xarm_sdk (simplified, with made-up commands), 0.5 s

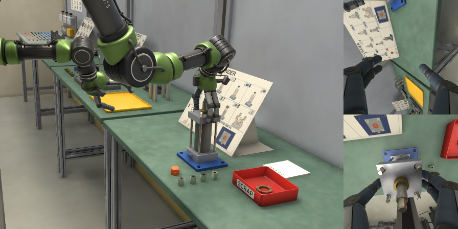R 582 9 170, 0 0 -100, -1 -100 0, 77, tips 0 -46 145, 12 48 146, -12 48 146. L 362 228 187, 81 13 -56, -58 28 -77, 80, tips 0 49 145, 12 -48 147, -12 -48 147. Base. Camera -93 -1100 569, 43 85 -30, 90 -44 4
right.set_servo_cartesian([582.1, 8.5, 169.6, 179.9, 0.0, -0.6])
right.set_gripper_position(518)
right.move_thumb(0.0, -46.2, 144.5)
right.move_index(11.5, 47.7, 146.4)
right.move_middle(-11.5, 47.9, 146.5)
left.set_servo_cartesian([362.3, 227.9, 187.3, -126.4, 18.1, -93.5])
left.set_gripper_position(538)
left.move_thumb(0.0, 49.2, 145.2)
left.move_index(11.5, -48.0, 146.7)
left.move_middle(-11.5, -47.6, 146.5)
base.move(0.0, 0.0, 0.0)

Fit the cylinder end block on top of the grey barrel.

right.set_servo_cartesian([582.3, 8.1, 167.4, 180.1, 0.2, -0.6])
right.set_gripper_position(599)
right.move_thumb(0.0, -53.6, 145.6)
right.move_index(11.5, 51.7, 146.5)
right.move_middle(-11.5, 51.9, 146.6)
left.set_servo_cartesian([362.6, 227.8, 187.5, -126.4, 18.1, -93.5])
left.set_gripper_position(541)
left.move_thumb(0.0, 49.4, 145.2)
left.move_index(11.5, -47.6, 146.4)
left.move_middle(-11.5, -47.3, 146.4)
base.move(-0.1, 0.0, 0.0)
